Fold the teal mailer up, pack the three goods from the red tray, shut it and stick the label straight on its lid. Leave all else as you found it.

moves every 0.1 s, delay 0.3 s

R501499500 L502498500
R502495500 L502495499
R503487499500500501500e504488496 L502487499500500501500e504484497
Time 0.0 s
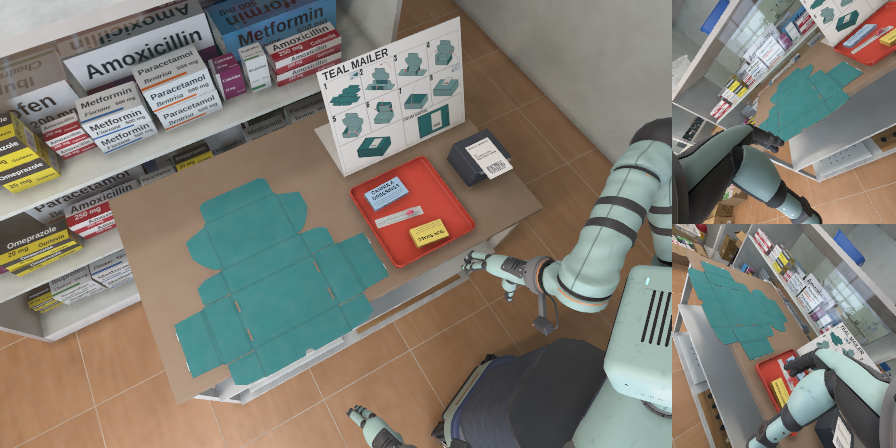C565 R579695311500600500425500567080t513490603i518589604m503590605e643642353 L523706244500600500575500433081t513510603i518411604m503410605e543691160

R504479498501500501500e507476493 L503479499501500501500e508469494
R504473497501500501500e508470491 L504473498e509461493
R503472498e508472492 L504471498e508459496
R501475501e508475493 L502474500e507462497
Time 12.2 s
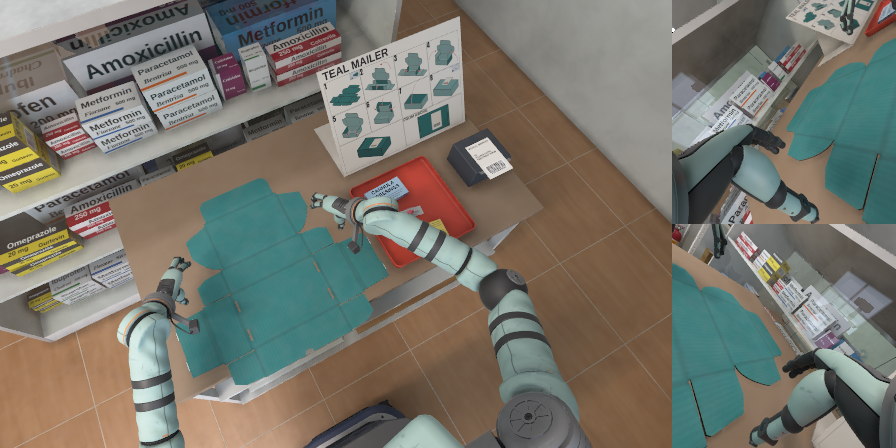C565 R499733365480597515423476558076t513497605i518585605m503587605e588700306 L416733321498597524505524403077t513504605i518415605m503414605e431716219

R501519497i500496500 L502520498i500504500
R502523497t500503500i500497500m500495500 L502524496500500500500t500497500i500503500m500505500
R503523494t500509501i500495500m500497500 L503523493t500490501i500506500
R506513488t500501500i500501500m500499500 L506512489t500499500i500499500m500501500
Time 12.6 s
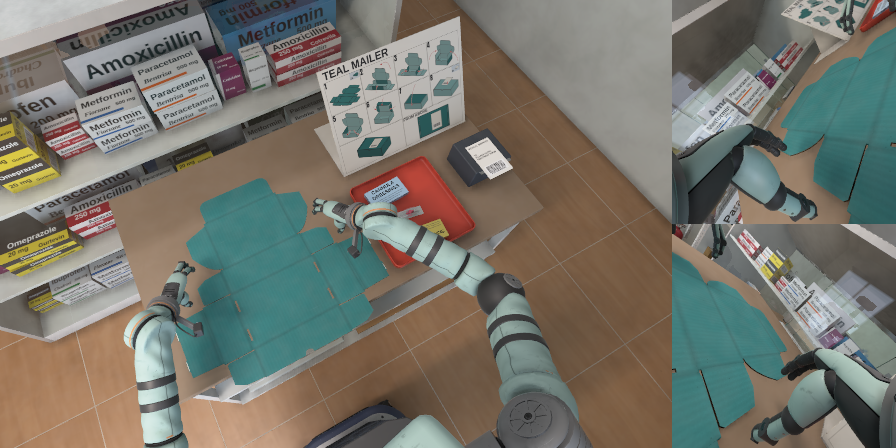C565 R499740364480597515423476558068t513499605i518579606m504581605e588702305 L417740320499597524504524403068t513501605i518421606m504419605e433717217

R510505483499500499500t500507500i500497500m500498500 L509505483t500493500i500503500m500502500
R511504479t502495500i500501500m500499500 L511504480t502505500i500499500m500501500
R512503476t503491500 L512504477t503508500
R514502474t503487500 L513503475t503513500
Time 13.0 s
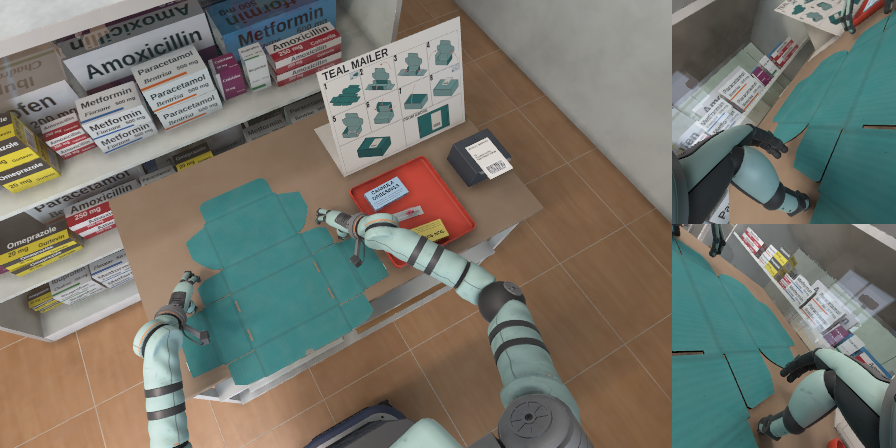C565 R501746361481597515423476558056t511508605i518576606m504577605e589706302 L419746316499597524504524403056t511492605i518424606m504423605e434720214

R514502475t504486499 L513503475t504515499
R511503478t503486499 L511503478t504517499
R509503484t503486499 L508503483t504517499
R505503491t503486499 L504503491t504517499
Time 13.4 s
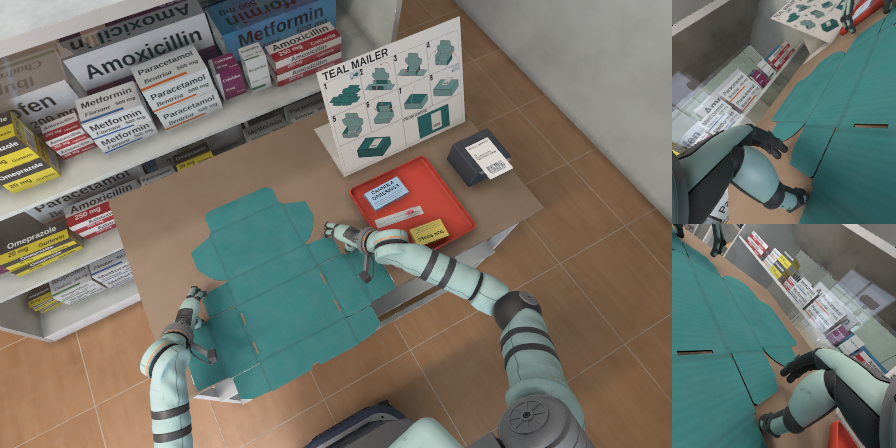C565 R507746351481597514422477559055t511509605i518576606m504577605e597708297 L424747307499597524504524403053t511489605i518424606m504424605e436725205

Rt503486498 Lt504516498
hold
Lt503514498
Lt502512498
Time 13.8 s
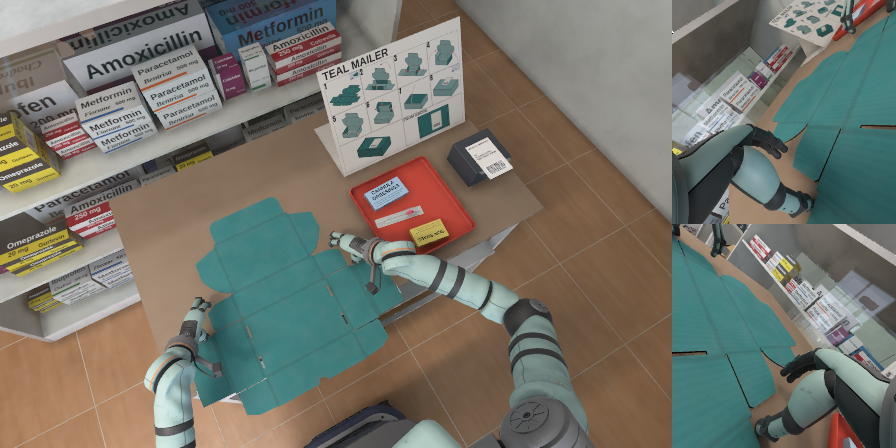C565 R510746345481597514422477559059t513504605i518576606m504577605e602710294 L427746301499597524504524403058t513495605i518424606m504424605e438727199

hold
Rt501493499 Lt501508498
Rt501494499 L500505499t500506498
Rt500496500 Lt499504499
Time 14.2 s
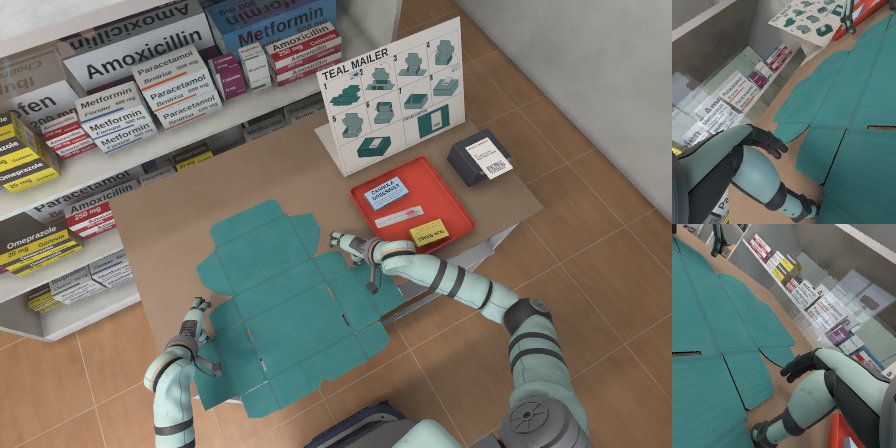C565 R510746345482597513422477559065t514499604i518576606m504577605e602710294 L427746301499597523504523403066t515502604i518424606m504424605e437727199

R500499498502500501500t500498500 L500499499501499499500t499502499
R500485493504498499500t500499500 L499484499501498497500t499501500e501500504
R500473486506496497500t500504500i500498500m500496500 L498470501501496494500t499499500
R500477477508495496500t499507501i500497500 L497473502500493490500t499494501
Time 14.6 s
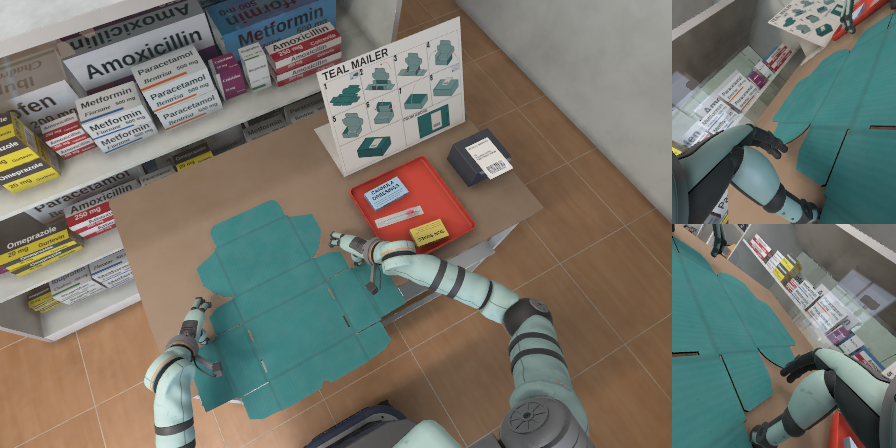C565 R510746345482597513422477559066t514498604i518576606m504577605e602710294 L427746301499597522505522403068t514504603i518424606m504424605e438727199

R500489471510494494500t499508501m500495500 L495485503498491487500t499493501
R499495470511493493500t499507501i500497500m500496500 L493492504498491485500
R498497471511493493500t500505500i500497500m500495500 L493494505498492485500
R498498470511494493500i500497500m500495500 L493496505497492485500
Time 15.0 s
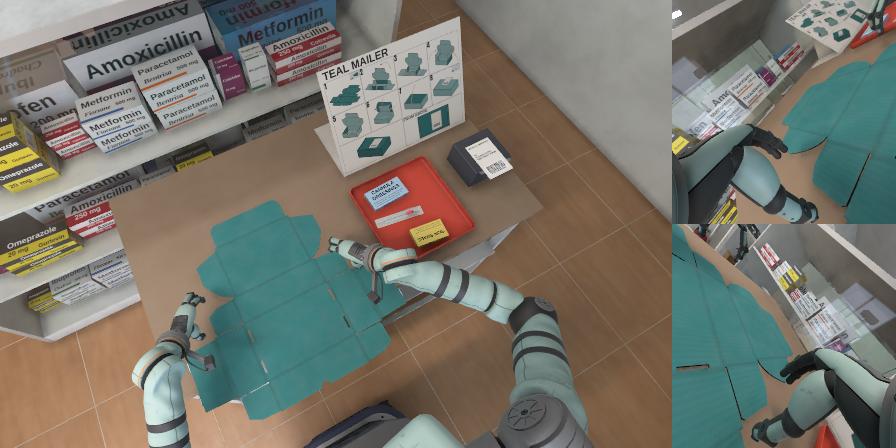C565 R510739338486597522418476551060t513501604i518574606m504573605e605709294 L426737302509597522515521403066t513502604i518424606m504424605e437726202

R498497470511494493500t500506500i500493500m500495500 L494496505497491485500
R499499469510493492500t500504500i500496500m500495500 L494497505498491485500
R499499468511493492500t500507500i500494500m500495500 L494497505498491485500
R498500467511493492500t500504500i500495500m500495500 L494498504498491485500
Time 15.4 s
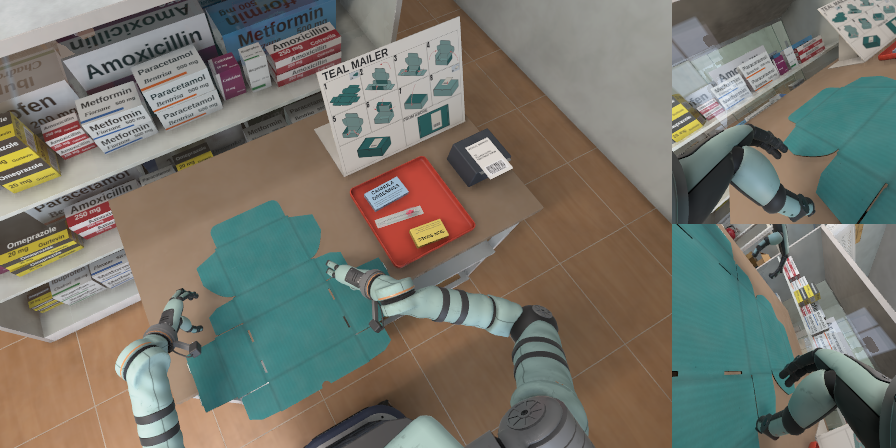C565 R509737326493592538410478539050t513507605i518571606m504568605e606712291 L424735305529593520532511406062t512498604i518424606m504424605e436724207

R499502467511493492500t500507500i500495500m500495500 L494498504498492485500t500497500i500502500m500502500
R499503466511492492500t500504500i500494500m500495500 L494499505497492485500t500493501
R499505465512492492500t500507500i500494500m500495500 L495499505497491485500t500499500i500499500m500501500
R499507464512493492500i500493500m500495500 L496499505498491485500t501500500i500500499
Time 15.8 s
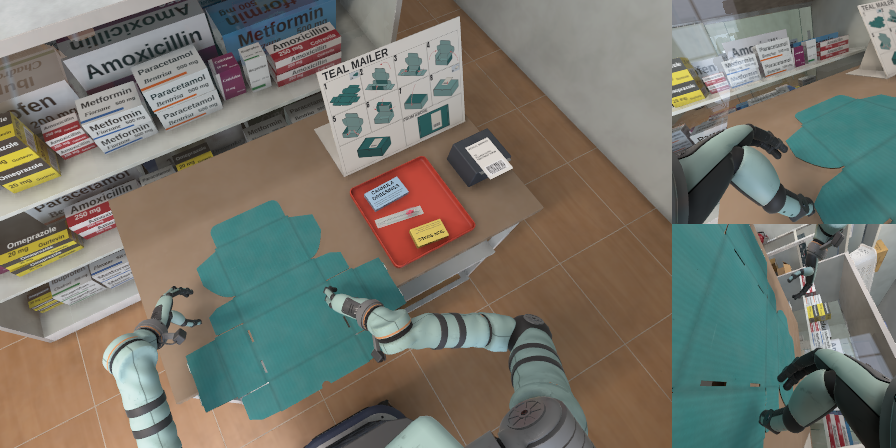C565 R509738312499585553405484525037t513513605i518564606m504562605e604716287 L422735307548585523545498411062t512498604i518424606m504424605e435722211

R499508463512493492500t500505500i500493500m500495500e491511488 L496500505498491486500t500499500i500502500m500503500
R499509463512492491500t500505500i500494500m500496500 L496500506498491486500t500494500m500502500
R500511468510493492500t500505500m500497500 L497500506498491485500t499500500i500501500m500501500
R500515482505496496500m500499500 L498501506497491485500t500493500i500505500m500503500
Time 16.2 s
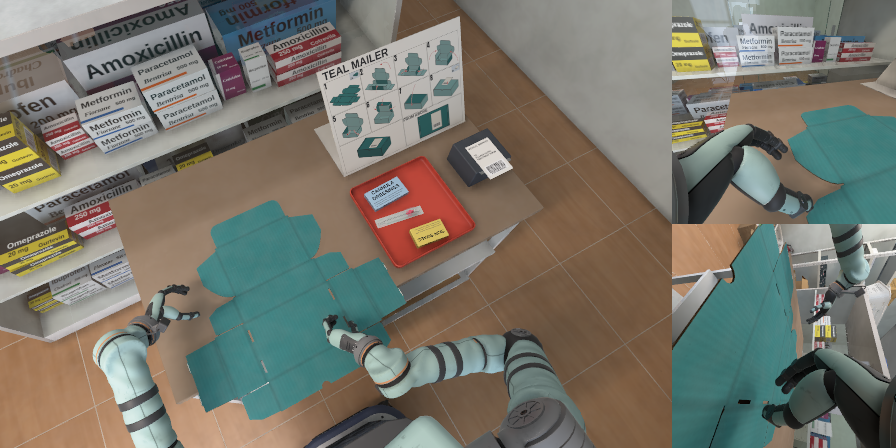C565 R508740297502574568401492512024t513520605i517557606m504556605e601722280 L420734310563573527554483418058t513496605i518425605m504425605e435721214

R500518494t500510497i500493497m500496498 L498501506497492485500t500501500i500501500m500501500
R501516499500500500500t500502500i500500499m500499500 L499501507498492485500
R501512500i500501500 L500501507498491486500
Ri500504501 L500501507497491486500
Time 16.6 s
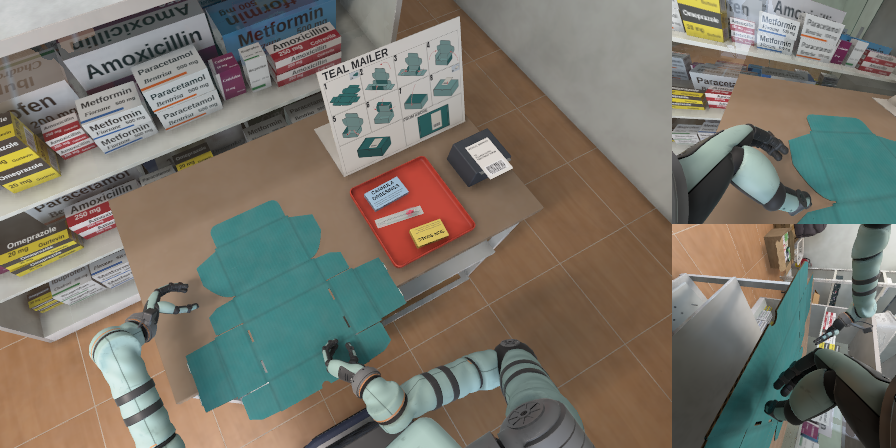C565 R508746286502565576400500503015t513525605i517552606m504553605e599726275 L418735313575557533559466427050t513491605i518429605m504428605e435719218

R501501499m500501500 L500501507497491485500e505497510
Ri501503501 L500502507498491485500
Ri501503501 L501502508498491485500
R500499500 L502503508497491485500
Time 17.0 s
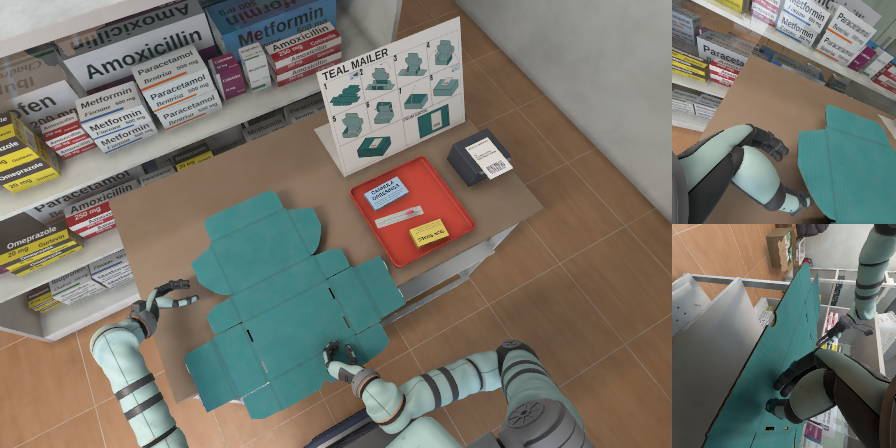C565 R508750287503564576400500503012t513526605i517551605m504552605e600726275 L418735317581541542558449436052t513493605i518428606m504428605e436717221

L504503508498492487500
L513500509
L521499511500499499500
L524498512e507501504
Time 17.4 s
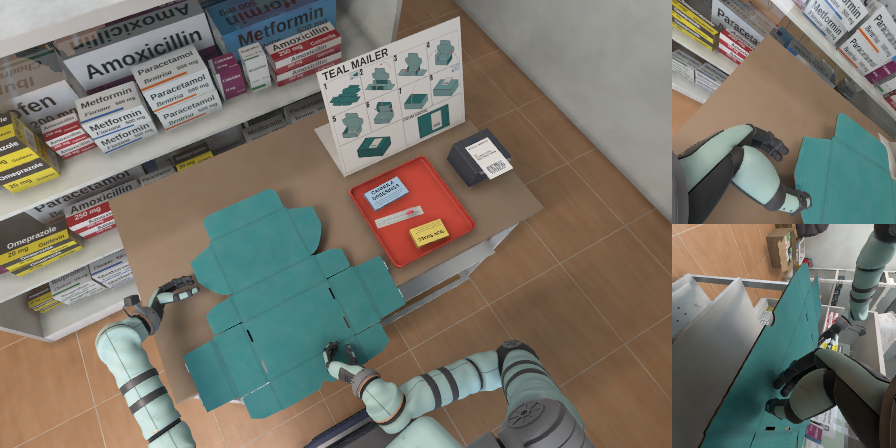C565 R508750287503565576400500503013t513526605i518552605m504552605e600726275 L419737321582523552552434446052t513493605i518428606m504428605e438717224

L522498510e502500502
Ri500502501 L512498505
hold
hold
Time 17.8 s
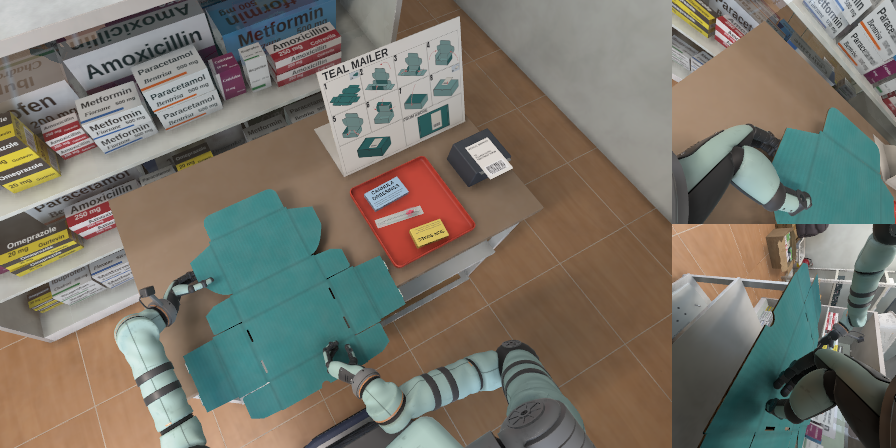C565 R508750287503565576400500503013t513526605i518552605m504552605e600726275 L426737326582521553551432448052t513493605i518428606m504428605e441717226

hold
L501499499
hold
L501499499
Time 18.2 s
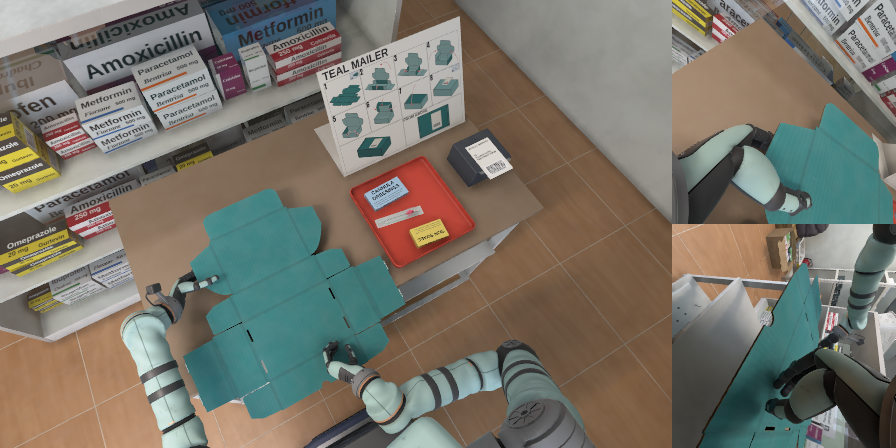C565 R508750287503565576400500503014t513526605i518553606m504552605e600726275 L429737327582521553551432447052t513493605i518428606m504428605e441718226

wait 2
R500488500i499501500
R499477502e494499505
R491476512i500499499e487497513
R482480526e480495519
R476489535e478491523
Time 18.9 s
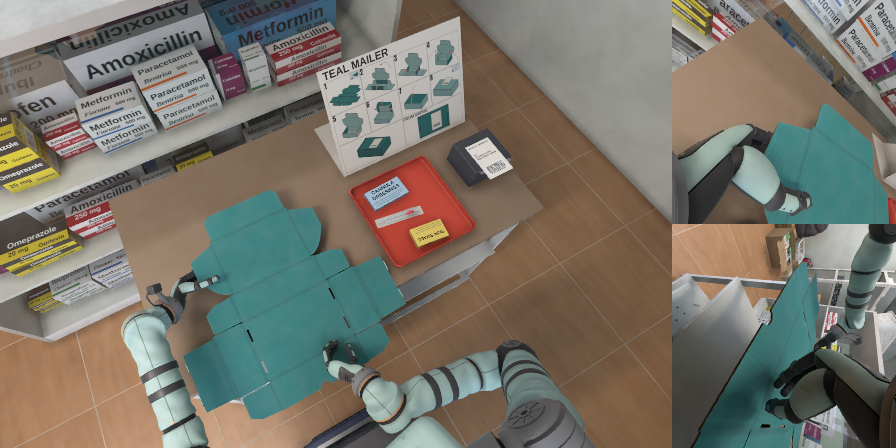C565 R508747287503565576400500503014t513526605i518554606m504552605e599726275 L429737327582521553551432447052t513493605i518428606m504428605e441718226

R474498537e479488524
R481509527
R490517515
R497519506
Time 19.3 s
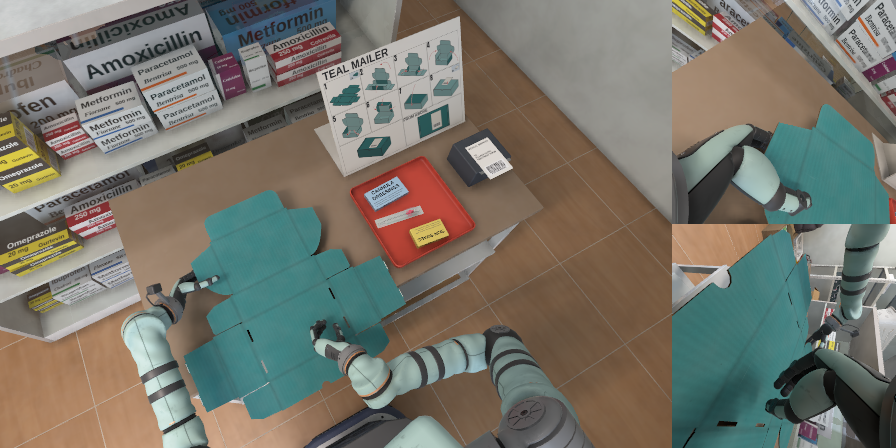C565 R499741299503565576400500503014t513526605i518553605m504552605e592724282 L429737327582521553551432447052t513493605i518428606m504428605e441718226

R500516501 L501495498
R501511499 L503481495
L505467491501501502500
R502508500i502502502 L506468488505504507500
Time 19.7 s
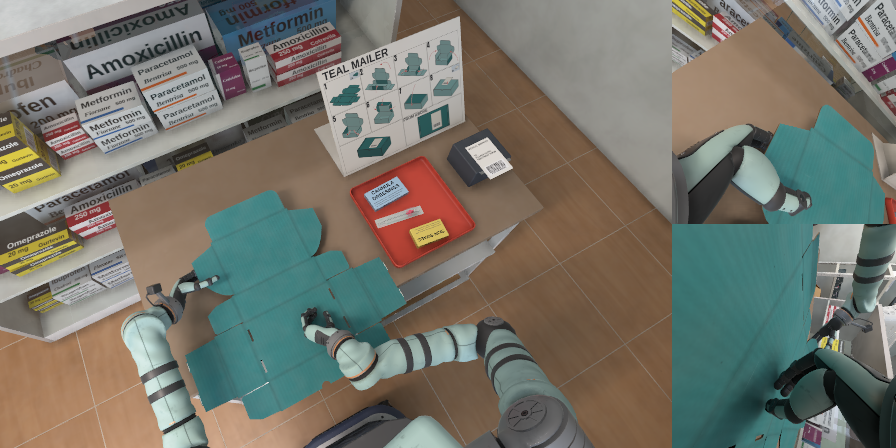C565 R495747306502564577400500503013t513526605i517551604m504552605e589721286 L429737327582521553551432447053t513493605i517427605m504428605e441718226

L507475487509507511500t500503500i501500500m500498500
Ri503503502 L508482487510507513500
L508485488511507513500
Ri504505502 L508487487511508513500
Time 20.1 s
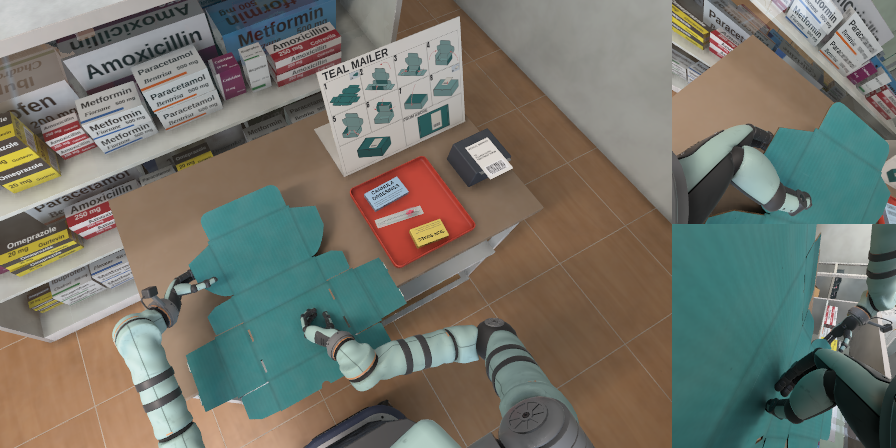C565 R494748305502564577400499503012t513526605i516550604m504552605e589721286 L431725323582524552554439442053t513493605i517426605m504428605e441719223

L508489485510508513500t500503500i501499500m500496500
L509491484510508513500i501499500
Ri504506502 L510492484510508512500m500497500
Ri504507502 L510493484510507512500e507508487
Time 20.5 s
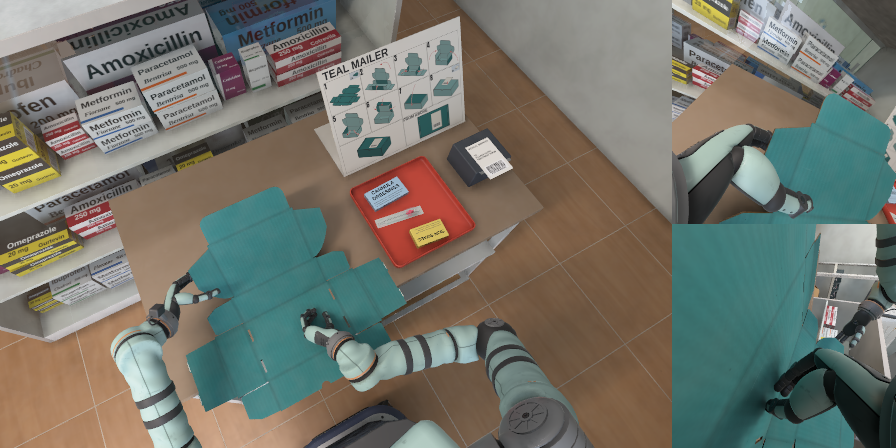C565 R494748305502564577400498503012t513526605i516550605m504552605e589722286 L434720316582533547557461428058t512496605i518424605m504426605e441723216

L509495484510507513500t500504500i500499501m500497500e508508487
Ri505508502 L510498484511508513500i500498501
L510500484510508513500m500497500
Ri505508502 L509501484510507513500
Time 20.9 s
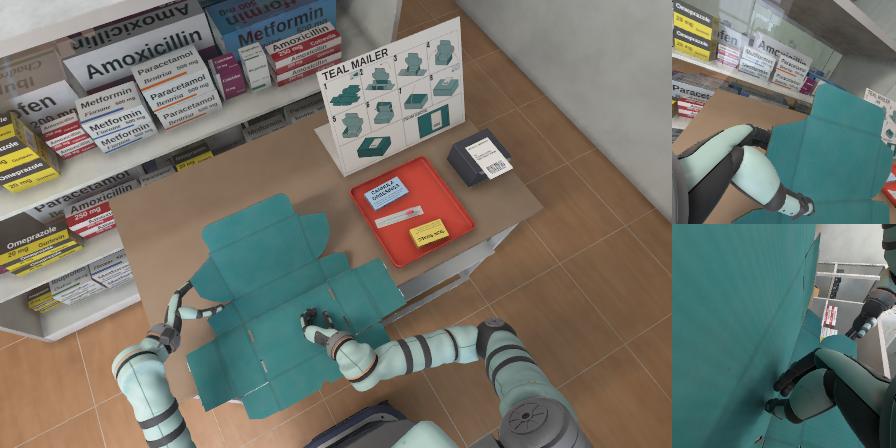C565 R494748305502564577400498503012t513526605i517550605m504552605e589721286 L438717309579542544555484418063t512498605i518421605m504423605e443727210

Ri505508502 L509502484510508513500t500504500i500498500m500496500
L508502484510508512500
Ri506509502 L507503485510507512500i499498500m500496500
L507505486510507513500t501503500i499498500m500497500e510506487
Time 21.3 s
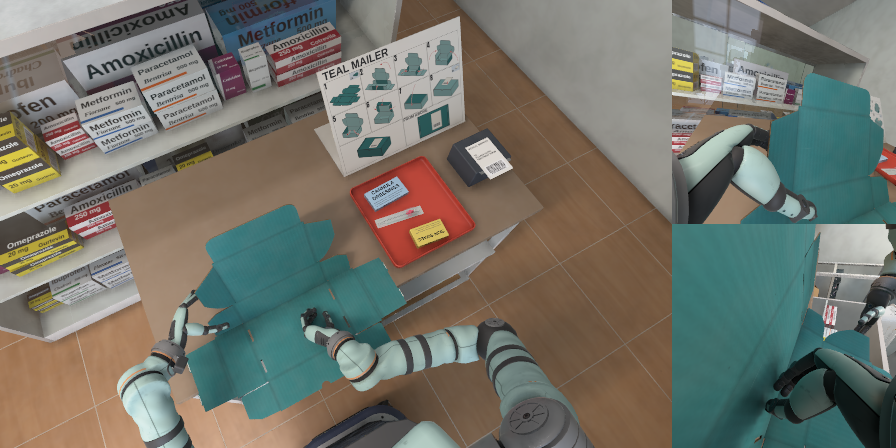C565 R495747306502564577400498503012t513526605i517550605m504552605e589721286 L442718301575551543546508411071t512502605i518417605m504420605e446730202

L507507486510507513500t501503500i499498500m500496500
Ri506510503 L507508487510508513500t500505499i500496499m500495500
L506509488510508513500
L505510489510507513500i501497499e502502486
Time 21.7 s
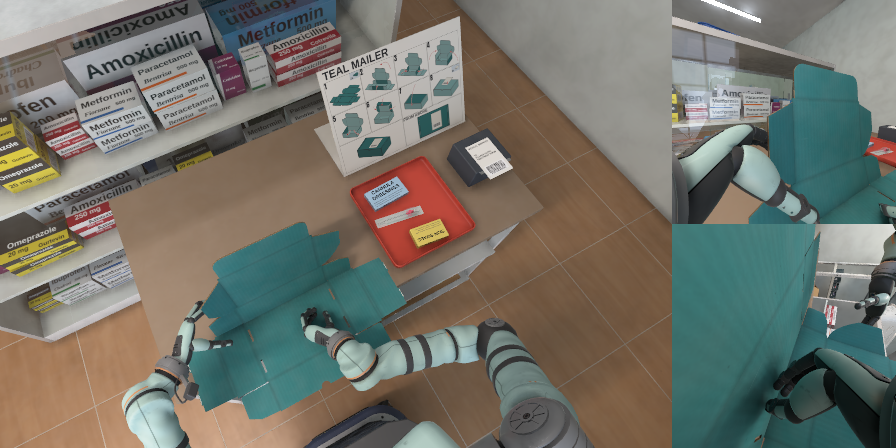C565 R495747306502563577400498504013t513526605i518551604m504552605e589721286 L444720295569557544534527410079t512506605i517413605m504416605e449733195

Ri505511503 L504510492509506512500t500501500e497500486
L502506496506504507500i501500500e496499491
L500502499
Ri505512502 Li501502501
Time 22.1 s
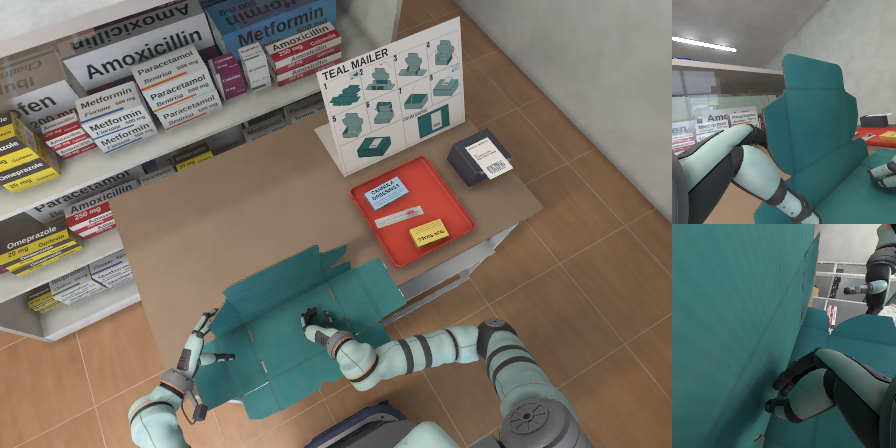C565 R495747306502563577400498504013t513526605i518551605m504552605e589721286 L446725289561564546515549414081t513511603i517409603m503411605e452734189

hold
Ri505513502 Li500502501
L501500500501501502500
L501504499505504507500i500502501
Ri505513503 L502507499508506511500
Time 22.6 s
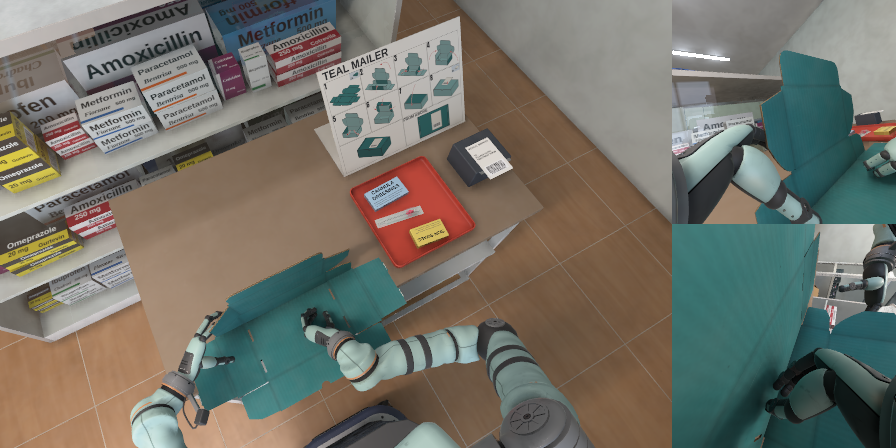C565 R495747306502564577400498504013t513526605i518551605m504552605e589721286 L446726288560565547511552415081t513510603i518409604m503411605e451734187

L502508499510507513500i500502500
L502508500510507513500
Ri505514503 L502508500510507513500i500501500
L502509499510507513500
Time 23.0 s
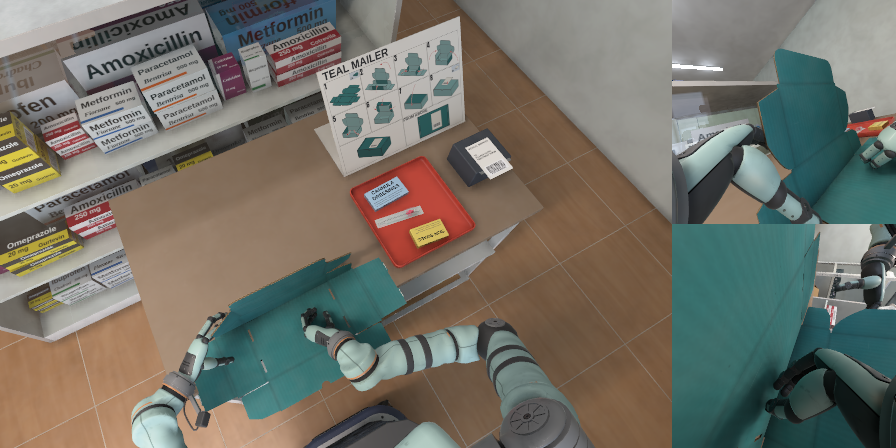C565 R495747306502564577400498504013t513526605i518551605m504552605e589721286 L447728288556567549501558419081t513510603i518411604m503411605e451734187

L502512497510507513500e507502501
Ri505515502 L502516494510506513500i500501500e507502498
L502518490509506511500i500502500e502501490
L502517488506504510500i500503501e498500485
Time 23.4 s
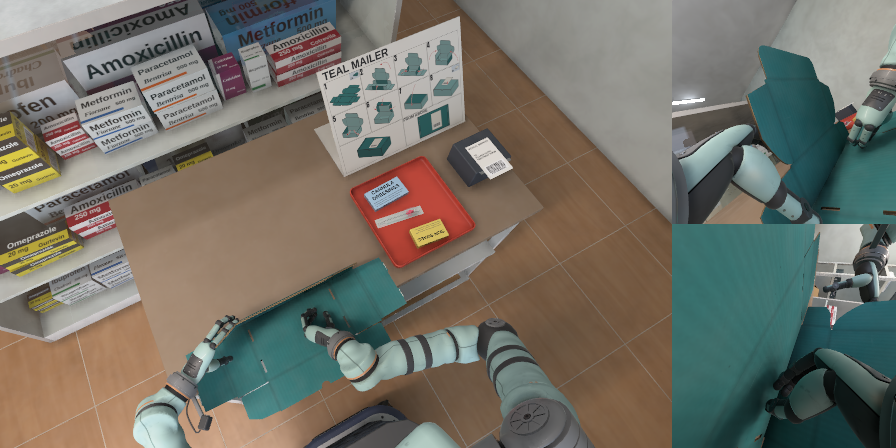C565 R495747306502564577400498503013t513526605i518551605m504552605e589721286 L447732288548569554480569430081t513511603i518411604m503411605e452734187

L501507493499496508500i501505502
Ri506515503 L500498501493490506500i501507502
L496490508492496505500t501505499i501508502
L492485511492506505500t501500500i500509502m500502500
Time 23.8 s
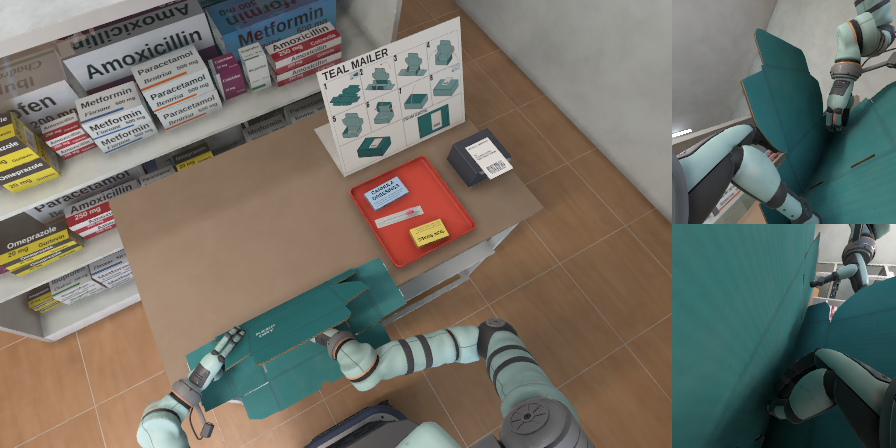C565 R495747306502564577400498503013t513526605i518552605m504552605e589721286 L448739284541569560463572442081t512509604i517411603m503411605e454735184

L491487511493512505500i500508502
L490489511495516504500t500496501i500502501m500503500
L489490511496517502500t500495501i500498500m500501500
L487491513497516502500t500489502i500504500m500503500
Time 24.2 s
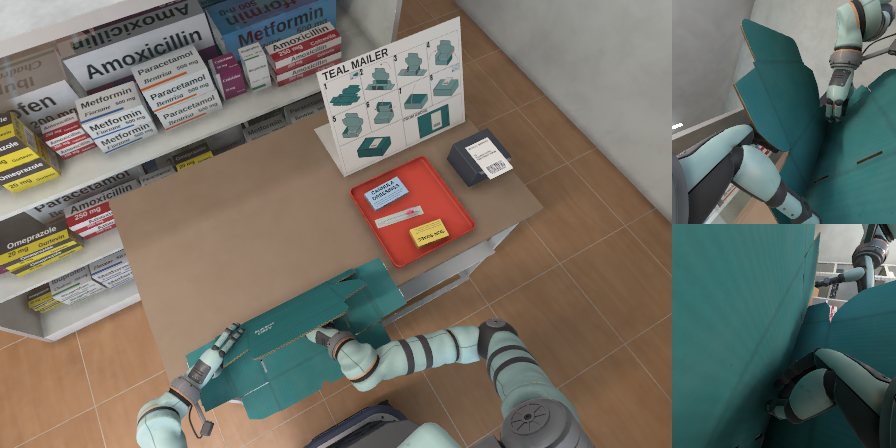C565 R495747305502564577400498504013t513526605i518552605m504552605e589721286 L446736286532579553458562433081t513511603i518418606m503411605e448733185

L487494517498513501500t500476503i500513500m500508500
Ri507516502 L486497521499509500500t500476503i500517500m500509501
L486499523500505500500t501467498i500521498m500512500
L486500524501503500500t501476495i500516497m500509499
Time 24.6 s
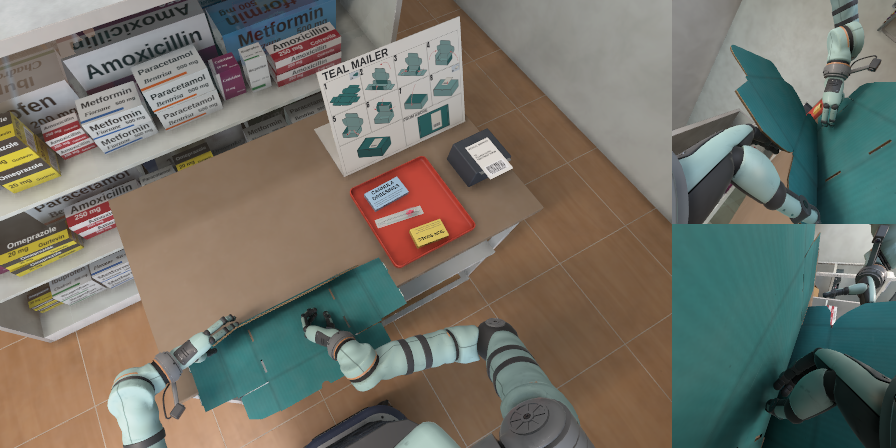C565 R495747306502564577400498503013t513526605i517551605m504552605e589721286 L441733291540583539440555442075t513505605i517420606m503414605e432725196

L487502524t502477490i500512497m500512498
L487505523t500491494i500503499
Ri506516503 L485511523499500501500t499506500i500494501m500503500
L485514520499500502500t498516504m500504501
